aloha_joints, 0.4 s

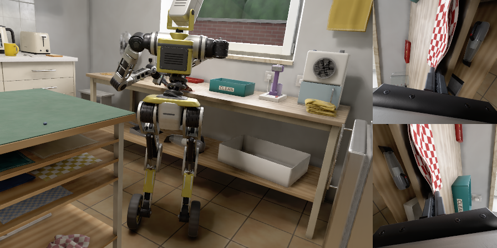R joints 88 -5 -122 97 42 -102 49, 466 -22 823, 77 -39 -51, 45 -23 86, 3. L joints 17 29 -26 108 -151 49 97, 545 136 823, 77 -39 -51, -45 23 -86, 3. Torso joints 350. Base. Camera -1514 -180 1121, 96 6 -28, 9 -99 8
[0.300, 0.508, -0.459, 1.877, -2.640, 0.852, 1.693, 0.03, 1.538, -0.080, -2.136, 1.687, 0.731, -1.782, 0.854, 0.03, 0.350, 0.000, 0.000, 0.000]

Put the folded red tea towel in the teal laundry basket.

[0.465, 0.486, -0.484, 1.878, -2.583, 1.135, 1.726, 0.00, 1.612, 0.023, -2.015, 1.747, 0.838, -1.715, 0.741, 0.00, 0.350, 0.000, 0.000, 0.000]
